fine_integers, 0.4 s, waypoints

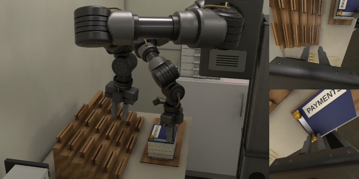R 230 56 109, 0 0 -100, -34 -94 0, 19. L 409 195 258, 13 -8 -99, -98 15 -14, 28. Base. Camera 101 1290 830, 21 -90 -38, -98 -22 0
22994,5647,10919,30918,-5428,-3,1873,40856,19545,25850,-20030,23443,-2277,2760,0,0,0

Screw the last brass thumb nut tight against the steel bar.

22920,5670,11000,25506,-18294,-21,0,40780,19432,25829,-20027,23442,-2284,2760,-1,-1,-3
